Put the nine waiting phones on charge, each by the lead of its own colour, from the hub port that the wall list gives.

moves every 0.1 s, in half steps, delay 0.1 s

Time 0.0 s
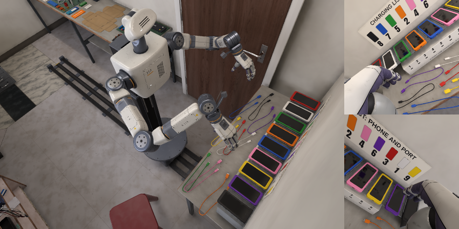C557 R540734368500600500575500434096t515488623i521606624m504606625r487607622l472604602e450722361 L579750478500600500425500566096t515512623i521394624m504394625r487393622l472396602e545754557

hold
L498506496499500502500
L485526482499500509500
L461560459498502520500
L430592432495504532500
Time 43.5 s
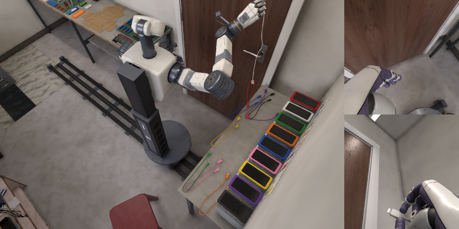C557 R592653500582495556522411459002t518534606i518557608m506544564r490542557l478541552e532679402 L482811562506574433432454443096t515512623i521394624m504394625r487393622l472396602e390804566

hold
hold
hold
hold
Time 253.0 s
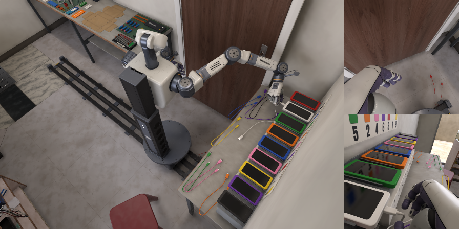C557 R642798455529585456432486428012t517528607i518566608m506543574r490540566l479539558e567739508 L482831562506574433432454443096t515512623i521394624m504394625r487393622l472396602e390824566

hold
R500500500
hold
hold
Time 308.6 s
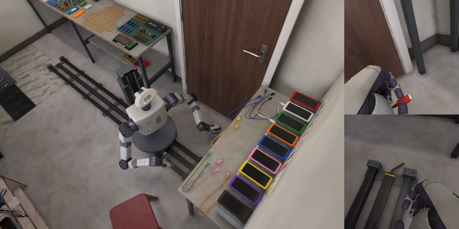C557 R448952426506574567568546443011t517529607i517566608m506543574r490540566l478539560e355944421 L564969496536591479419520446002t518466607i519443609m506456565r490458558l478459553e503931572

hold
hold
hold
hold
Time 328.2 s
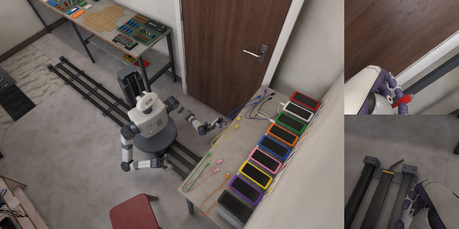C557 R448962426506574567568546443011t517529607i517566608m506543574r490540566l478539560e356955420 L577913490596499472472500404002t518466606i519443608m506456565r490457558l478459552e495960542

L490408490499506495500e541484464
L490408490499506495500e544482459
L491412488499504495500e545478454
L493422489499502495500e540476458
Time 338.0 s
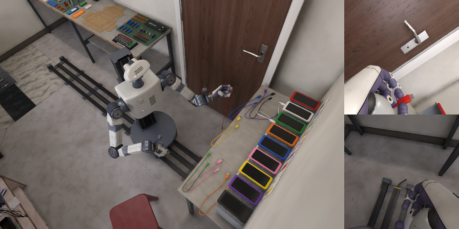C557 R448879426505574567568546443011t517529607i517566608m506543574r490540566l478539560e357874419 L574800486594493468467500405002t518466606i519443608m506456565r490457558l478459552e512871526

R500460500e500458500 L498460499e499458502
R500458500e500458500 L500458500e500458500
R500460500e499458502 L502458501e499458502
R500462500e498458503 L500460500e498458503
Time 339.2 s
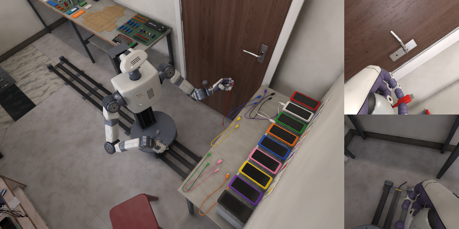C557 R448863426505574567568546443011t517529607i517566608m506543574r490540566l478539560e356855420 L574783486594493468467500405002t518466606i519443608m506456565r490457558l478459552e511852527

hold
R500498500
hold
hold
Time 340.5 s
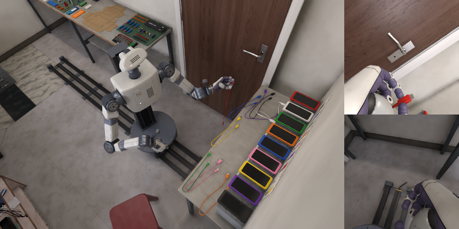C557 R448858426505574567568547443011t517529607i517566608m506543574r490540566l478539560e356851420 L574779486594493468467500405002t518466606i519443608m506456565r490457558l478459552e511848527

R500454500e500456500 L500454500e501456498
R500448500e504454498 L500448500e503452495
R500446500e504454498 L500448500e504452493
R500446500e502454497 L500446500e505452496
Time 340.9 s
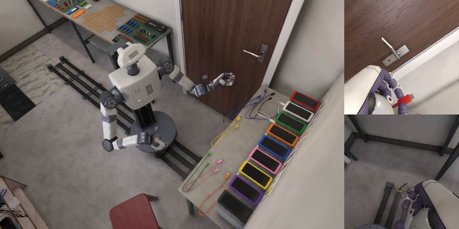C557 R448849426505574567568546443011t517529607i517566608m506543574r490540566l478539560e356842420 L574770486594493468467500405002t518466606i519443608m506456565r490457558l478459552e511839527

R500454500e501456498 L500454500e501454498
R500458500e500458500 L500458500e500458500
R500458500e500458500 L500458500e500458500
R500458500e500458500 L500456500e500458500
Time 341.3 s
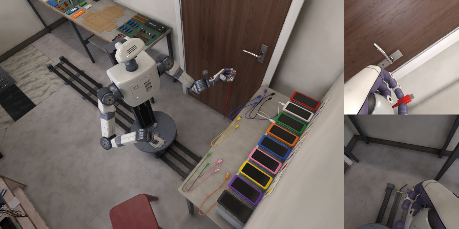C557 R448839426505574567568546443011t517529607i517566608m506543574r490540566l478539560e357833420 L574760486594493468467500405002t518466606i519443608m506456565r490457558l478459552e512830526

R500460500e499458502 L500458500e499458502
R500458500e500456500 L500458500e499458502
R500458500e500456500 L500460500e499458502
R500456500e500458500 L500458500e500458500
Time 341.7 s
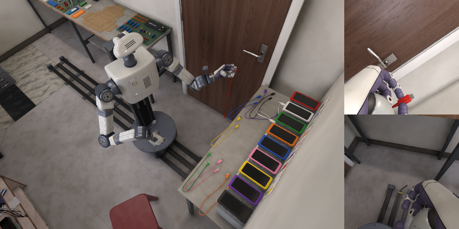C557 R448829426505574567568546443011t517529607i517566608m506543574r490540566l478539560e357822420 L574750486594493468467500405002t518466606i519443608m506456565r490457558l478459552e512819526

R500458500e500458500 L500456500e500458500
R500458500e500458500 L500458500e500458500
R500460500e500458500 L500460500e499458502
R500460500e500458500 L500460500e499458502
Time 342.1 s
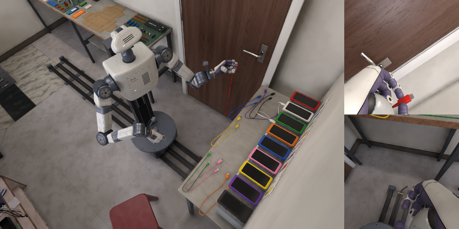C557 R448821426505574567568546443011t517529607i517566608m506543574r490540566l478539560e357815420 L574742486594493468467500405002t518466606i519443608m506456565r490457558l478459552e512812526

R500456500e501458498 L500456500e501456498
R500454500e501456498 L500454500e501456498
R500456500e500456500 L498456499e500456500
R500460500e499458502 L500460500e499458502
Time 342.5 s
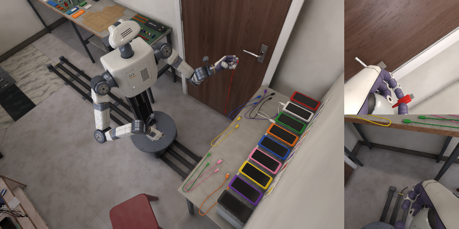C557 R448812426505574567568546443011t517529607i517566608m506543574r490540566l478539560e357806419 L574733486594493468467500405002t518466606i519443608m506456565r490457558l478459552e512803526

R500460500e499458502 L500458500e499458502
R500456500e500456500 L500456500e500456500
R500456500e500456500 L500456500e500456500
R500454500e501456498 L500456500e501456498
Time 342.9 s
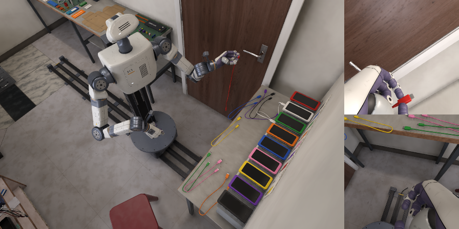C557 R448803426505574567568547443011t517529607i517566608m506543574r490540566l478539560e357797420 L574724486594493468467500405002t518466606i519443608m506456565r490457558l478459552e512794526

R500456500e500458500 L500456500e500458500
R500460500e499458502 L500460500e499460502
R500460500e499458502 L500458500e499458502
R500458500e500458500 L500458500e500458500
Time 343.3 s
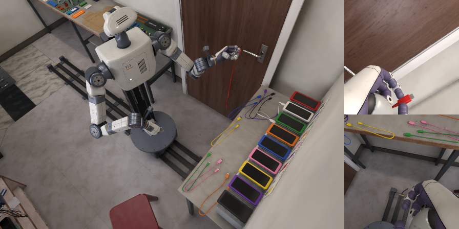C557 R448794426505574567568546443011t517529607i517566608m506543574r490540566l478539560e357788420 L574715486594493467467500405002t518466606i519443608m506456565r490457558l478459552e512785526

R500456500e501458498 L500456500e501458498
R500456500e501458498 L500458500e501458498
R500458500e500458500 L500458500e500458500
R500460500e499458502 L500460500e499458502
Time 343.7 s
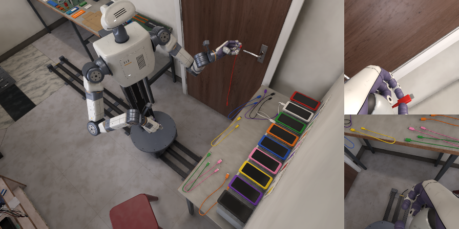C557 R448785426505574567568546443011t517529607i517566608m506543574r490540566l478539560e357780419 L574706486594493468467500405002t518466606i519443608m506456565r490457558l478459552e512776526

R500460500e499458502 L500458500e499458502
R500458500e500458500 L500458500e499458502
R500458500e500458500 L500458500e500458500
R500456500e500458500 L500456500e500458500
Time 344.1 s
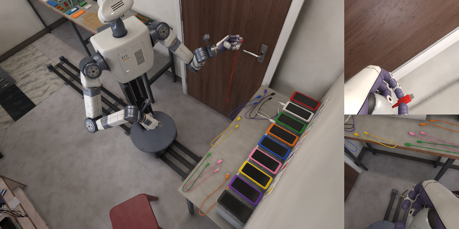C557 R448777426505574567568546443011t517529607i517566608m506543574r490540566l478539560e357771420 L574697486594493468467500405002t518466606i519443608m506456565r490457558l478459552e512768526

R500458500e500456500 L500458500e500458500
R500460500e499458502 L500460500e499460502
R500464500e496458502 L500464500e497460505
R500470500e495460504 L500470500e493462508
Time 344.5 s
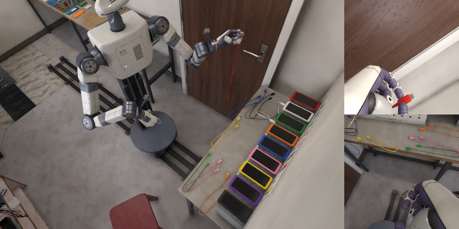C557 R448768426505574567568546443011t517529607i517566608m506543574r490540566l478539560e357762420 L574689486594493468467500405002t518466606i519443608m506456565r490457558l478459552e512759526

R500478500e495470504 L500478500e496472507
R500484500e499482502 L500484500e499482502
R500490500e500492500 L500490500e501492498
hold
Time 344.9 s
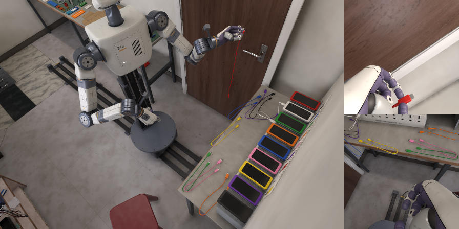C557 R448763426506574567568546443011t517529607i517566608m506543574r490540566l478539560e356756420 L574684486594493468467500405002t518466606i519443608m506456565r490457558l478459552e511753527

hold
hold
hold
hold
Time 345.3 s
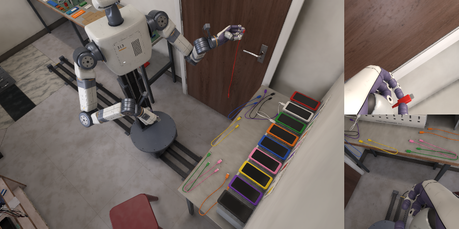C557 R448762426506574567568546443011t517529607i517566608m506543574r490540566l478539560e356755420 L574683486594493468467500405002t518466606i519443608m506456565r490457558l478459552e511752527

hold
hold
hold
hold
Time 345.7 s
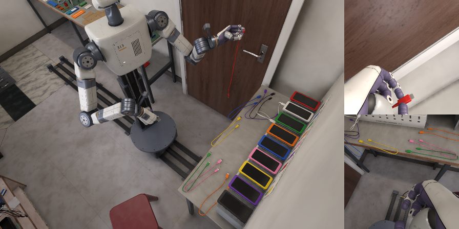C557 R448762426506574567568546443011t517529607i517566608m506543574r490540566l478539560e356755420 L574683486594493468467500405002t518466606i519443608m506456565r490457558l478459552e511752527

hold
hold
B503501500
B513503500
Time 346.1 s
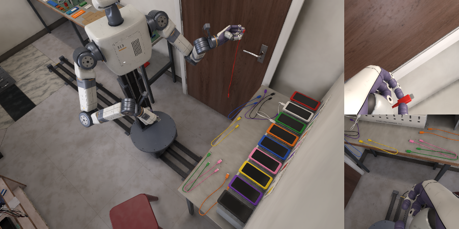C557 R448762426506574567568546443011t517529607i517566608m506543574r490540566l478539560e356755420 L574683486594493468467500405002t518466606i519443608m506456565r490457558l478459552e511752527

B528506500
B542509501
B552512501
B559514501
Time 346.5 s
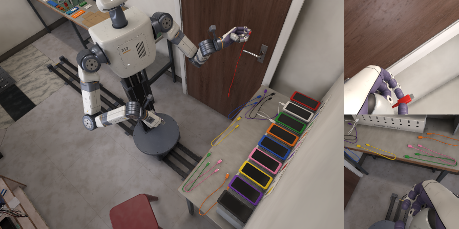C557 R457762418506574567568546443011t517529607i517566608m506543574r490540566l478539560e364755414 L583683479594493468467500405002t518466606i519443608m506456565r490457558l478459552e518752521

B560514501
B557512501
B550511501
B540509501
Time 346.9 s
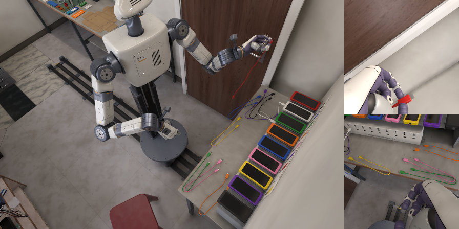C557 R478762401505574567568547443011t517529607i517566608m506543574r490540566l478539560e383755397 L603684461594493468468500405002t518466606i519443608m506456565r490457558l478459552e537752504

B526506501
B511503500
hold
R491496508
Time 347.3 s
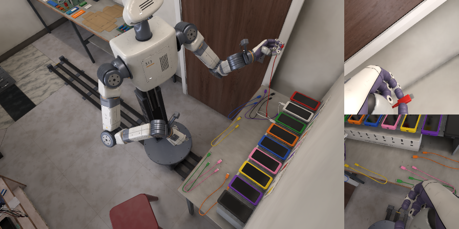C557 R486763394505574567568547444011t517529607i517566608m506543574r490540566l478539560e393755388 L612684455595494468468500405002t518466606i519443608m506456565r490457558l478459552e547752496

hold
hold
hold
Lt502496499
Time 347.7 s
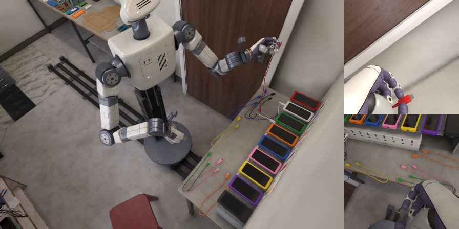C557 R484762395505574567568546443011t517529607i517566608m506543574r490540566l478539560e393755389 L610683456594493468468500405002t518466606i519443608m506456565r490457558l478459552e547752497

hold
hold
hold
hold
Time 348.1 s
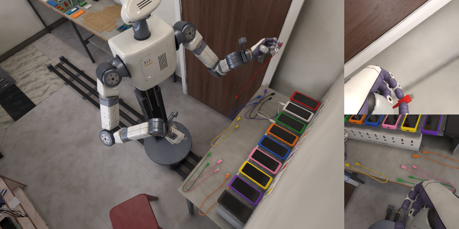C557 R484762395505574567568546443011t517529607i517566608m506543574r490540566l478539560e393755389 L610683456594493468468500405002t519466607i519443608m506456565r490457558l478459552e547752497

hold
hold
hold
hold
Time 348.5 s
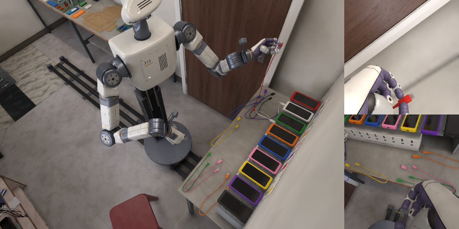C557 R484762395505574567568546443011t517529607i517566608m506543574r490540566l478539560e393755389 L610683456594493468468500405002t519466607i519443608m506456565r490457558l478459552e547752497

hold
L491500479499498497500
L481502457499496495500
L475502444499496495500
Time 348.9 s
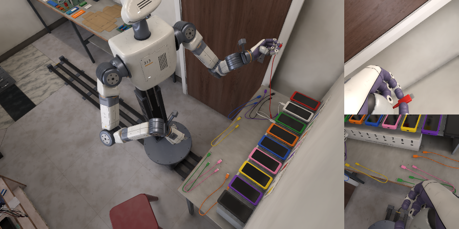C557 R484762395505574567568546443011t517529607i517566608m506543574r490540566l478539560e393755389 L609683453595492469469500405002t519466607i519443608m506456565r490457558l478459552e547752495

L475502444497496494500e495498456
L476502445498496492500
L477504448498496492500
L477506448499498495500
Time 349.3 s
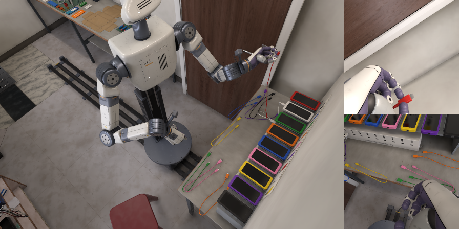C557 R484762395505574567568546443011t517529607i517566608m506543574r490540566l478539560e393755389 L604684442595487472472500404002t519466607i519443608m506456565r490457558l478459552e545752486

L475508447499498495500
L474510446500498493500
L474514446498496492500e475504460
L477518448497496494500e476502461
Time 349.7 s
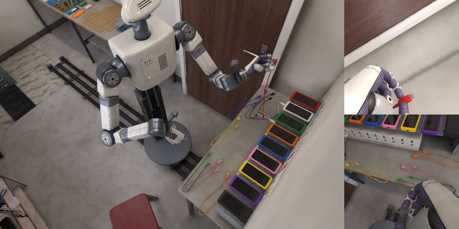C557 R484762395505574567568546443011t517529607i517566608m506543574r490540566l478539560e393755389 L599685431595482474474501403002t519466607i519443608m506456565r490457558l478459552e542752477

L477520448499496495500t500496498
L477524448499498495500
L478532450499496495500
L486540469500492496500
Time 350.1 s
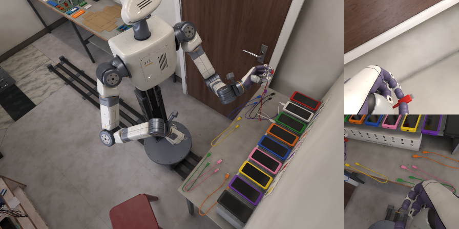C557 R484762395505574567568546443011t517529607i517566608m506543574r490540566l478539560e393755389 L594690420595477477476500403001t519466607i519443608m506456565r490457558l478459552e538753470

L494550487501486498500
L505556503500484500500e478510499
L514558508499486502500e478510501
L524554511500490504500
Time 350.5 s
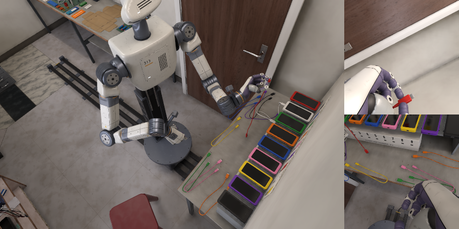C557 R484762395505574567568546443011t517529607i517566608m506543574r490540566l478539560e393755389 L593700418596476486486500401001t519466607i519443608m506456565r490457558l478459552e533754468

L529548514500492507500
L532546516500494507500
L534546517501494505500
L534544517501494505500
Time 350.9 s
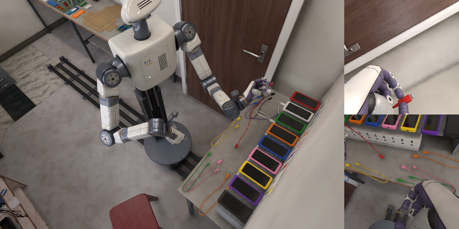C557 R484762395505574567568546443011t517529607i517566608m506543574r490540566l478539560e393755389 L599711421598480492492500400001t519466607i519443608m506456565r490457558l478459552e532756470

L535546520502496508500
L537552535503506518500
L543558550506514526500
L546558561507518532500
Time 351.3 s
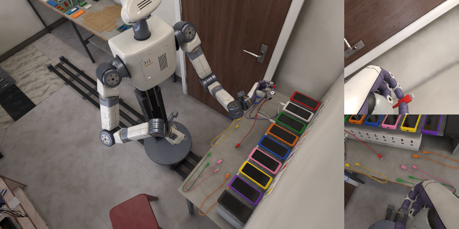C557 R484762395505574567568547443011t517529607i517566608m506543574r490540566l478539560e393755389 L607721427599489491491501400001t519466607i519443608m506456565r490457558l478459552e532757475

L548560562509520533500e500516581
L548560562509520533500t500496498i501505498e503510583
L547560559509520533500e503504580
L545560558509520533500e501500574
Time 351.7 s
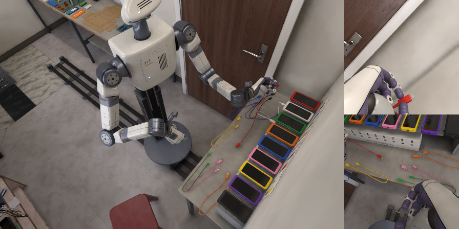C557 R484762395505574567568546443011t517529607i517566608m506543574r490540566l478539560e393755389 L617735439597513477476503403001t519466607i519443609m506456565r490457558l478459552e531761491

L545560558509520533500t500495498i501506497m500500499r500500499l501499500e504496574
L543558557512518532500t500494497i501506496l500499499e507492568
L541554553513518533500t500493497i501507496e510488563
L536552550514518531500t500492496i501508495m500499499r500500499e513486558
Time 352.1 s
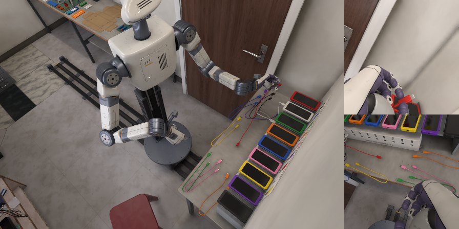C557 R484762395505574567568546443011t517529607i517566608m506543574r490540566l478539560e393755389 L626748450587536466462503407001t518466607i519444609m506456564r490457557l478458552e532760507

L533550547517516531500e518482554
L531548546519516532500
L530546545519516532500
L526544543520516530500
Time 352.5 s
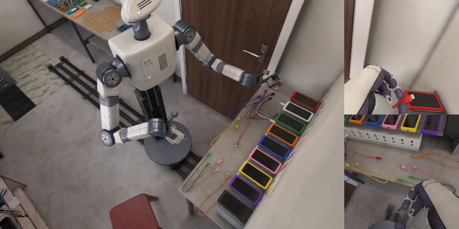C557 R484762395505574567568546443011t517529607i517566608m506543574r490540566l478539560e393755389 L632759460572558462450504413002t518466607i519444609m506455563r490457556l478458551e535756518

L524544542521516528500t500493497i501507496m500500499
L524542539521514528500t500494497e529470533
L524542539523514529500i501506496r500499499
L525542540523516529500t500495498i501505497
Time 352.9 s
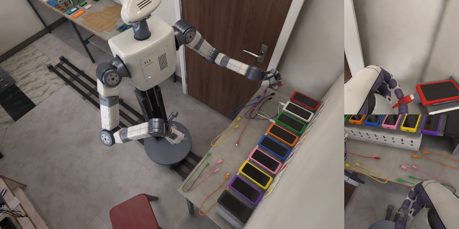C557 R484762395505574567568546443011t517529607i517566608m506543574r490540566l478539560e393755389 L636769469554577465440505420002t518466607i519444609m506455562r490457556l478458551e540751525

L526544538521516528500t500496498i501504498m500500501
L527550541523514529500i501505497r500501501
L530556540522514526500t501495498
L539568536515510518500t501494497i501506496
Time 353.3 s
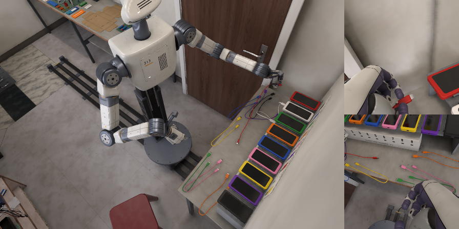C557 R484762395505574567568546443011t517529607i517566608m506543574r490540566l478539560e393755389 L641780478533591474431504428002t518466607i519444609m506455563r490457556l478458551e546745529

L546576529509506512500t500493497i501507496r499499499
L544570504t500492496i501508496
L537556484502502501500t500491496i501508495
L522534482m500500499
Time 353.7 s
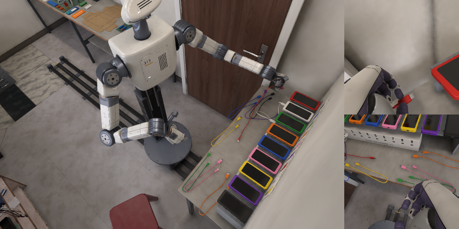C557 R484762395505574567568546443011t517529607i517566608m506543574r490540566l478539560e393755389 L650795482524595478428502431002t518466607i518444609m506455563r489457556l478458551e551744524

L508512491
Lt501493497i502507496
Lt500495498i501505497
L504498498t500496498m500500501
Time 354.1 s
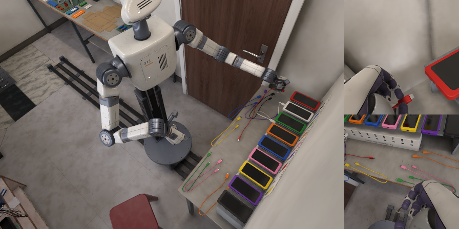C557 R484762395505574567568546443011t517529607i517566608m506543574r490540566l478539560e393755389 L652797480524594478427503431002t518466607i519444609m506455562r489457556l478458551e552744520

L522498482502500501500m500501502r500501501l501500501e521490475
L537498468504500505500
L541498466504500505500i501504498r500501501
L529498473504500505500
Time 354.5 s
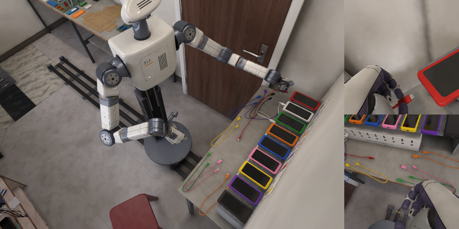C557 R484762395505574567568546443011t517529607i517566608m506543574r490540566l478539560e393755389 L657797476523595480427502431002t518466607i518444609m506456564r490458557l478458552e556743515

L515498486
hold
hold
hold
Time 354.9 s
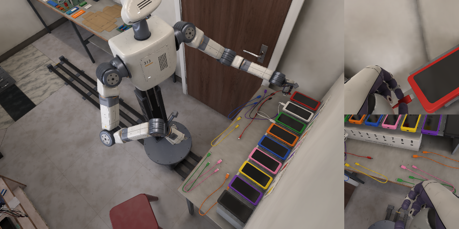C557 R484762395505574567568546443011t517529607i517566608m506543574r490540566l478539560e393755389 L659797473521596481427502431002t518466607i519444609m506456564r490458557l478458552e559741508

L502500501498500499500
L504502500497500498500
L505502499
L505500499
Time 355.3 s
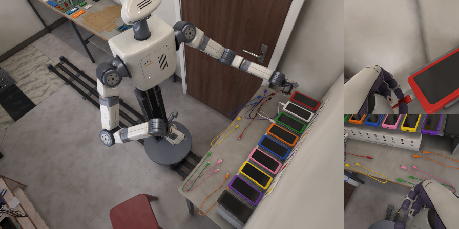C557 R484762395505574567568546443011t517529607i517566608m506543574r490540566l478539560e393755389 L660797474522595480427502431002t518466607i519444609m506456564r490458557l478458552e559741508

L506498494
L506500494
hold
Li501505497m500500501
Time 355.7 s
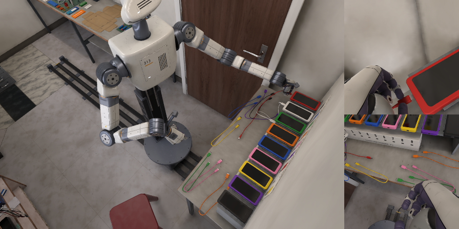C557 R484762395505574567568546443011t517529607i517566608m506543574r490540566l478539560e393755389 L661797473522595480427502431002t517466607i519444609m506456564r490458557l478458552e560740507

Lt501495498i501506497m500499500
Lt501494497i501506496r500499499
Lt502491495i502509494m500500499
L502500497500498500500t503482489i504517488m500501501r500500501
L503500495500494500500t505473481i506525479
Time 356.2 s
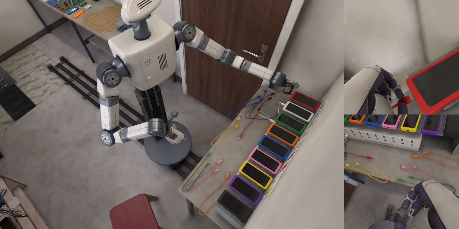C557 R484762395505574567568546443011t517529607i517566608m506543574r490540566l478539560e393755389 L661797473522595480427502431002t518466606i520444608m506455564r490457557l478458552e560740506

L503498490500492500500t505470477i506527475m500500499r500501500
L503498490500492500500t505469477i507528475r500500499l500500499
Lr500499498
L504500493i508529474
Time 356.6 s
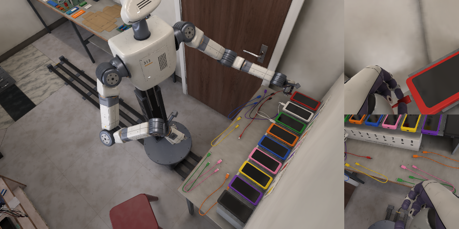C557 R484762395505574567568546443011t517529607i517566608m506543574r490540566l478539560e393755389 L661797472523595481431502428001t517465606i519443609m506456564r490458557l478458552e560740504

hold
hold
Lt507472478i508531472m500499499
hold
